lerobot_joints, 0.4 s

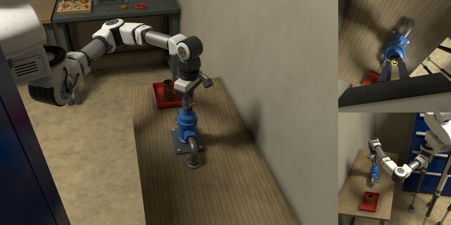R joints -39 93 80 116 83 98 167, 650 -143 978, 0 0 -100, -90 -43 0, 18. Torso joints 643. Base. Camera 146 -868 1662, 39 67 -63, 86 -52 -1
{"j1.pos": -38.7, "j2.pos": 92.8, "j3.pos": 79.9, "j4.pos": 115.8, "j5.pos": 82.8, "j6.pos": 98.0, "j7.pos": 166.5, "grip.pos": 17, "t1.pos": 643.4, "forward.pos": 0.0, "left.pos": 0.0, "turn_left.pos": 0.0}

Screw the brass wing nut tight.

{"j1.pos": -38.6, "j2.pos": 92.7, "j3.pos": 79.8, "j4.pos": 115.8, "j5.pos": 82.8, "j6.pos": 98.1, "j7.pos": 168.4, "grip.pos": 37, "t1.pos": 643.4, "forward.pos": -0.1, "left.pos": 0.0, "turn_left.pos": 0.0}
